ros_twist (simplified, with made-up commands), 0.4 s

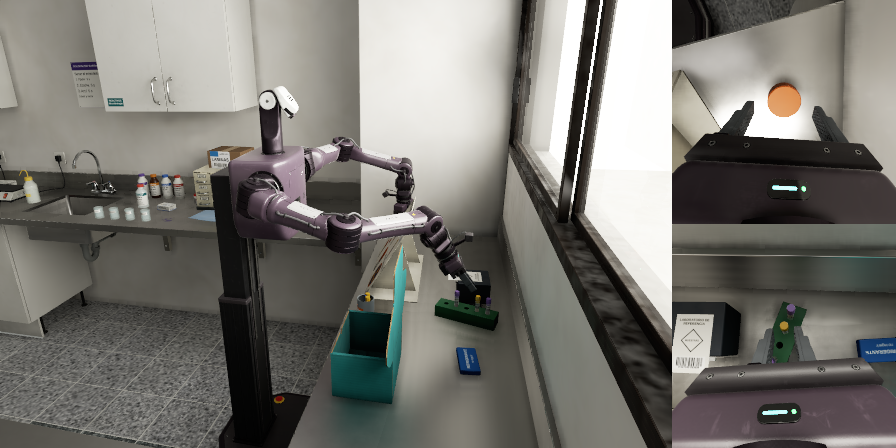R 713 -49 132, 59 7 -80, 13 -99 1, 28. L 428 607 80, -1 9 -100, 31 95 8, 85. Base. Camera 637 -1452 837, -23 91 -34, 97 24 -3

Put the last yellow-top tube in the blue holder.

right_twist: {linear: {x: 0.001, y: 0.000, z: -0.001}, angular: {x: 0.00, y: 0.00, z: 0.00}}
right_gripper: {position: 0.028}
left_twist: {linear: {x: 0.018, y: 0.006, z: -0.015}, angular: {x: -0.19, y: -0.05, z: 0.55}}
left_gripper: {position: 0.085}
cmd_vel: {linear: {x: 0.000, y: 0.000}, angular: {z: 0.000}}
